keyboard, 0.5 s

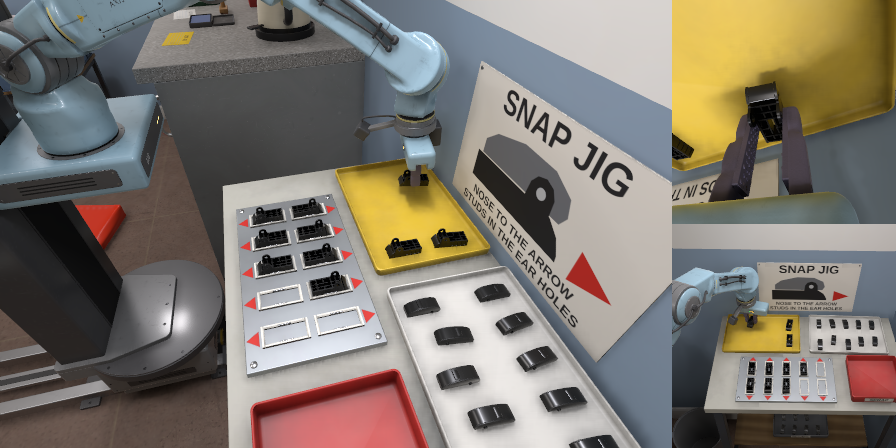R 136 398 577, 9 100 1, -1 -1 100, 21. Camera 442, -1 68 74, 100 2 0

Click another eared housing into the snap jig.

> a29 r14 s76 i2 e42 j2 x21
